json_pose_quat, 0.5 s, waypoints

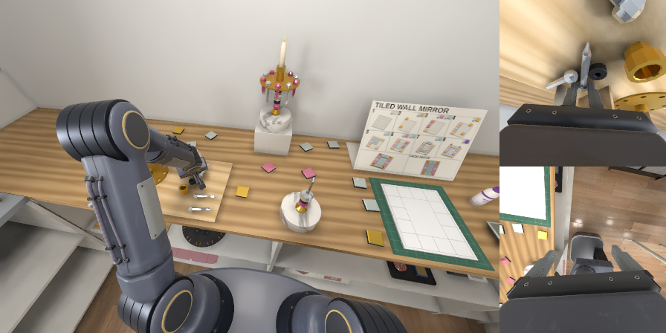R 118 -484 1192, 0 0 -100, -98 -21 0, 110. L 518 328 877, 41 28 -87, -57 82 0, 19. Base. Head 8 49. Camera 48 10 1504, 65 9 -75, 14 -99 0
{"right": {"position": [0.118, -0.484, 1.192], "rotation": [0.001, 0.778, -0.628, -0.001], "gripper": 0.110}, "left": {"position": [0.518, 0.328, 0.877], "rotation": [0.247, -0.289, 0.922, 0.077], "gripper": 0.019}, "base": [0.000, 0.000, 0.000], "head": [0.141, 0.855]}

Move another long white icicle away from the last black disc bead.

{"right": {"rotation": [0.001, 0.778, -0.628, 0.000]}, "left": {"position": [0.513, 0.330, 0.918], "rotation": [0.246, -0.293, 0.920, 0.078], "gripper": 0.015}}
